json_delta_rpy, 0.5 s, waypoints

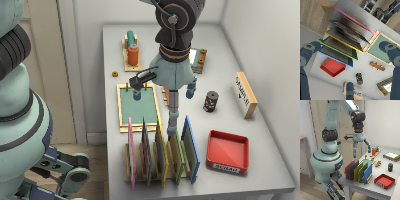R 347 -165 1011, 1 0 -100, 2 100 0, 126, tips 0 -71 147, 62 36 147, -62 36 147. Base. Camera 199 -667 1558, 15 68 -72, 99 -14 7

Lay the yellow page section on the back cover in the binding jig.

{"arm": {"position": {"x": -0.4, "y": -8.0, "z": -7.1}, "rotation": {"roll": 0.4, "pitch": -1.7, "yaw": -6.4}, "grip": 0.64, "thumb": {"thumb_x": 0.0, "thumb_y": 12.6, "thumb_z": -0.5}, "index": {"index_x": -18.8, "index_y": -10.5, "index_z": -0.6}, "middle": {"middle_x": 18.8, "middle_y": -10.5, "middle_z": -0.6}}, "base": {"forward": -0.1, "left": -0.1, "turn_left": 0.0}}
